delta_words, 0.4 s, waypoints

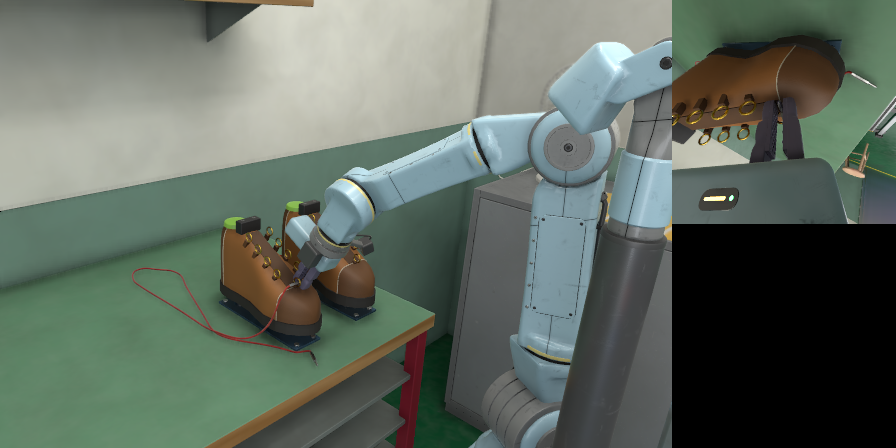R -34 449 895, -41 88 25, 64 47 -61, 8. Base. Camera 563, 2 36 93, 100 -5 0

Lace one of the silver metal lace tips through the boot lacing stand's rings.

R right 1 tipaway 0 open 15 B500500500
